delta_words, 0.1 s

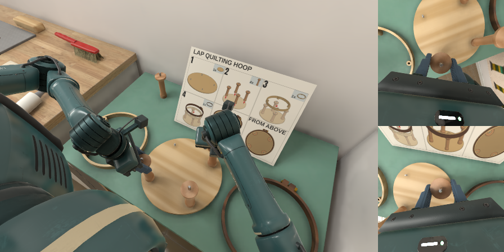R 73 527 321, 4 94 35, 99 0 -13, 46. L -138 522 267, 30 94 16, 44 1 -90, 46. Base. Camera 658, -1 80 61, 100 1 0

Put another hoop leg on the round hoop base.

R down 2 tipaway 0 close 10 L left 1 down 9 tipaway 0 close 10 B500500500
